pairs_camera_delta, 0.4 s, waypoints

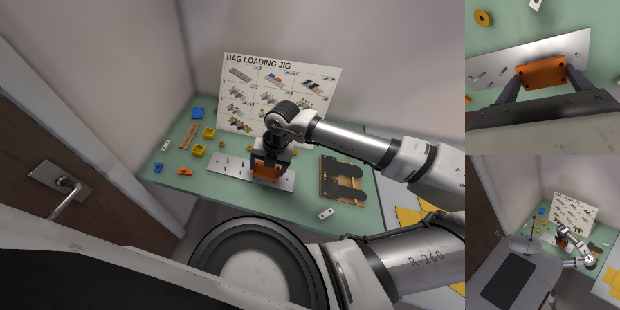R 116 47 579, 0 60 80, 96 23 -17, 88. Base. Camera 1375, 0 -59 -81

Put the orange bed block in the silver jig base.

position x=+0 y=+18 z=+23 grip=-10 | base forward=+0 left=+0 turn_left=+0.0
